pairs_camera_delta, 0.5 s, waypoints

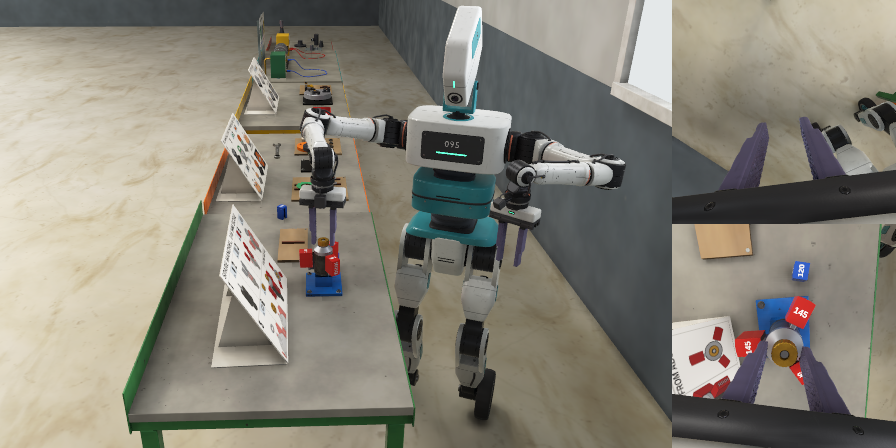R -38 48 1845, 0 90 43, 98 8 -16, 44. L 492 98 1763, -1 90 43, -76 -28 59, 43. Base. Camera 989, 0 -90 -43

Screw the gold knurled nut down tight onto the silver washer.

R: position x=+0 y=+1 z=+0 rotation rx=+0.2 ry=-58.8 rz=-27.7 | L: position x=+0 y=+0 z=+0 | base forward=+0 left=+0 turn_left=+0.0
